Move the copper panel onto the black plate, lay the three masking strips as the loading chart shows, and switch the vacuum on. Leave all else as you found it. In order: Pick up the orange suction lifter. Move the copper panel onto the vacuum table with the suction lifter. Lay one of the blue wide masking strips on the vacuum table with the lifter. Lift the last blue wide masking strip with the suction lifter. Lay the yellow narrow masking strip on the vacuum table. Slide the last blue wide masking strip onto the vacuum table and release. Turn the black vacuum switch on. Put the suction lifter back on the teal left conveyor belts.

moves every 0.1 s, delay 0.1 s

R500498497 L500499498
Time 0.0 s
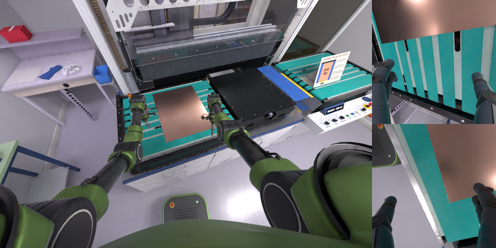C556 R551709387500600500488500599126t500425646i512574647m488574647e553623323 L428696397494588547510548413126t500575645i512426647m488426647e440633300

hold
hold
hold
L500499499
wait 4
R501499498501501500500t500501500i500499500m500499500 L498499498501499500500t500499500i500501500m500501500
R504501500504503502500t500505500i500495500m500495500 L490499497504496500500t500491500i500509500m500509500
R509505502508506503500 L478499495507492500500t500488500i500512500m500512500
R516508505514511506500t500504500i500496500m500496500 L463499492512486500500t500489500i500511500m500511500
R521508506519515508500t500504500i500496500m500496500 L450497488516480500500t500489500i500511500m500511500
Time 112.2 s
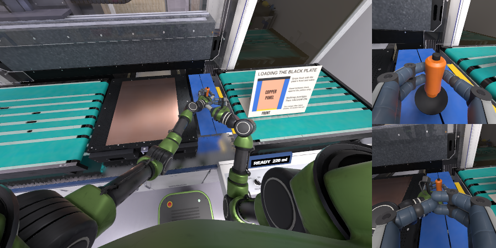C556 R546623370493523597600500507000t500496628i512505630m488505630e556658246 L544651422522517596598500478022t500520645i512481646m488481646e476632295

R563506473503515500500 L537499502
R563506473503516500500 L522499501
R563506472503516499500
R563507472503516499500
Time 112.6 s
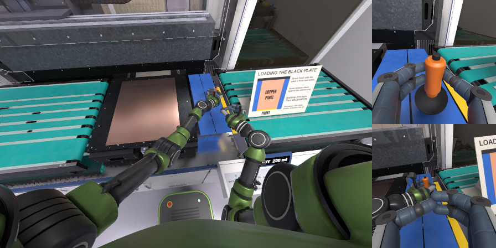C556 R567625361510520597600500490000t500496628i512505630m488505630e550657236 L554651423522517596598501478022t500520645i512481646m488481646e482625299

R563508472503516499500
R563508472503516499500
R563508472503516499500
R560509473502516499500
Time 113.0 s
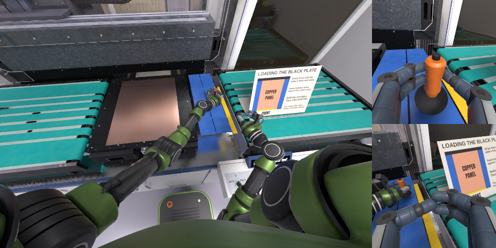C556 R589627353526517595596500473000t500496628i512505630m488505630e543656234 L554651423522518596597501478022t500520645i512481646m488481646e483625300

R555508475502515499500
R545506479502512499500
R534505484502509499500
R520503490501506499500
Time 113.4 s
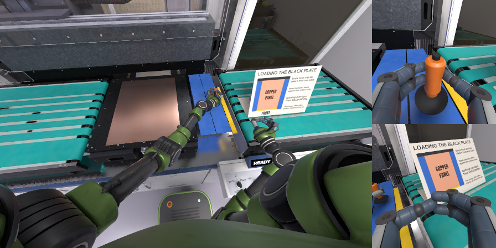C556 R605630346539514591592500460000t500496628i512505630m488505630e539655236 L554651423522518596597501478022t500520645i512481646m488481646e482625300

hold
R503499497
hold
hold
R499499499
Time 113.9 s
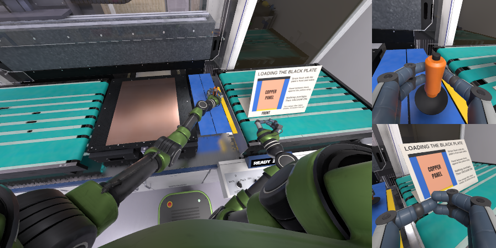C556 R608630344542514590590500457000t500496628i512505630m488505630e539655236 L554651423522518596597501478022t500520645i512481646m488481646e482625300

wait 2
R497500499 L498498499
L497498499
R497500499
R498499499
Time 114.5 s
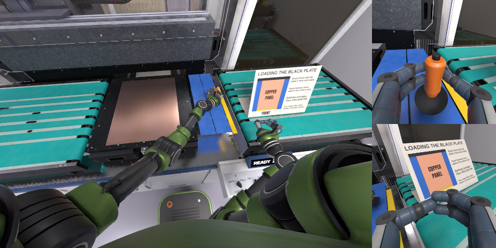C556 R608630345542514590590500457000t500496628i512505630m488505630e539655236 L554651423522518596597501478022t500520645i512481646m488481646e482625300

hold
L499498498
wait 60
L499504499
L499510498
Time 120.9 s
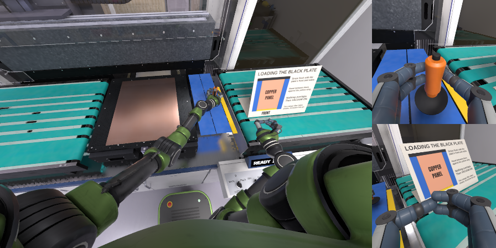C556 R608630345542514590590500457000t500496628i512505630m488505630e539655236 L554651423522518596597501478022t500520645i512481646m488481646e482625300

L499515498
L499516498
L499515499500500499500
L499513499
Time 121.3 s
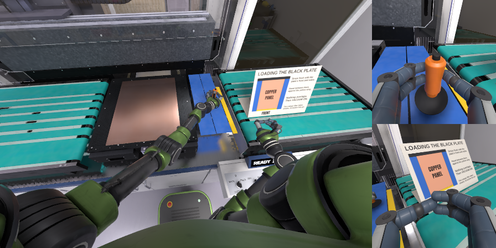C556 R608630345542514590590500457000t500496628i512505630m488505630e539655236 L554657423522518596597500478022t500520645i512481646m488481646e483623301

L498509498
hold
L498503498
hold
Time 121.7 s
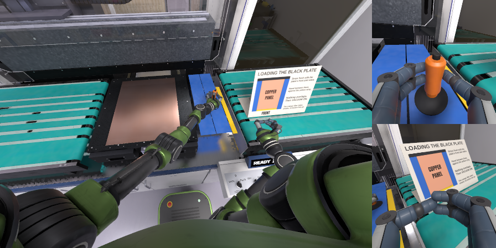C556 R608630345542514590590500457000t500496628i512505630m488505630e539655236 L554658424522517596597500478022t500520645i512481646m488481646e484621303

hold
hold
hold
hold
hold
hold
hold
hold
hold
hold
hold
hold
hold
hold
Li500524490
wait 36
L498499498
L498495498
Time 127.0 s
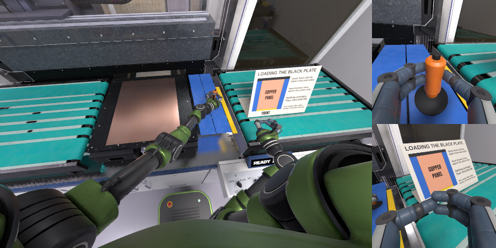C556 R608630345542514590590500457000t500496628i512505630m488505630e539655236 L554658424522517596597500478022t500520645i512481646m488481646e484621303

L498490498
L498484498
L496476497
L491473495
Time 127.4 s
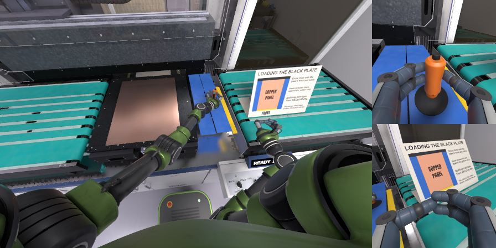C556 R607630345542514590590500457000t500496628i512505630m488505630e539655235 L554655423522518596597500478022t500520645i512481646m488481646e482625300

L479478492
L465486489
L451493485
L440496482
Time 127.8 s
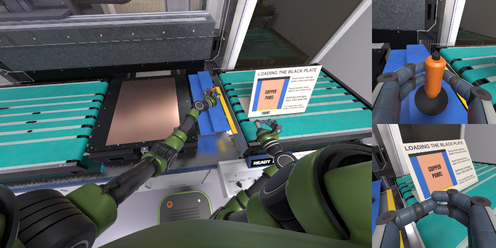C556 R607630345542514590590500457000t500496628i512505630m488505630e539655235 L544649420522518596597500478022t500520645i512481646m488481646e475634294

L434498480
L431498480
L432498480
L433498480
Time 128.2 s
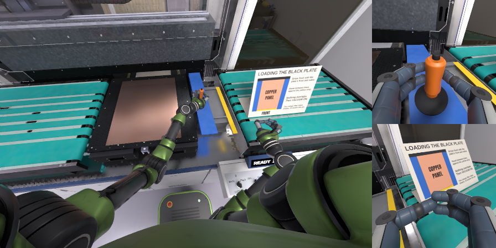C556 R608630345542514590591500457000t500496628i512505630m488505630e539655236 L523649414522518596597500478022t500520645i512481646m488481646e464644284

L440499482
L447499484
L458499488
L468498491
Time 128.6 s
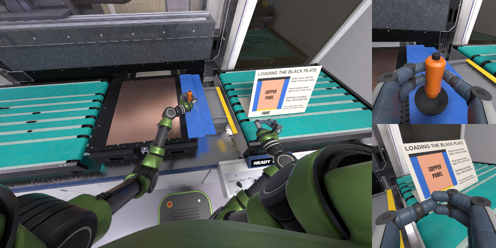C556 R608630345542514590591500457000t500496628i512505630m488505630e539655236 L505649409522518596597500478022t500520645i512481646m488481646e456650276

L481498494
hold
hold
hold
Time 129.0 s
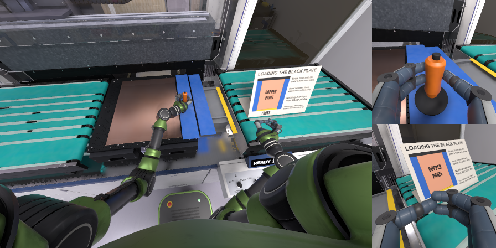C556 R608630345542514590590500457000t500496628i512505630m488505630e539655236 L500649408522518596597500478022t500520645i512481646m488481646e454651274

hold
hold
hold
hold
L499499499
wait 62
R491496504499496501500 L500500499
R481492511499492501500 L500501499
R469486519498487501500 L500504499
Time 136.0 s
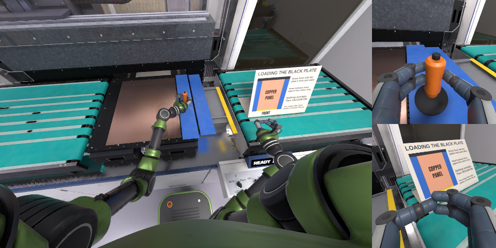C556 R606630346540515590591500459000t500496628i512505630m488505630e540656236 L500649408522518596597500478022t500520645i512481646m488481646e454651274

R459483526497482501500 L500506499
R451481531496479501500 L500507499
R446481533496477501500 L501508499
R443483534496476501500 L501506499
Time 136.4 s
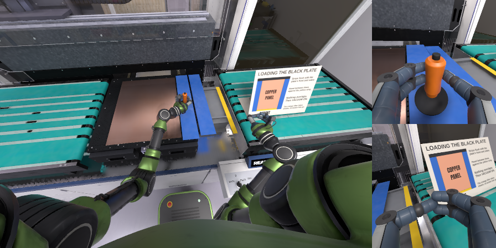C556 R593625355522518596597500478000t500496628i512505630m488505630e549657242 L500652408522518596598500478022t500520645i512481646m488481646e454651274

R441485535496475500500 L500504499
R440487535496475500500 L500503499
R439488535496474500500 L499503499
R439491534496474500500 L499503499
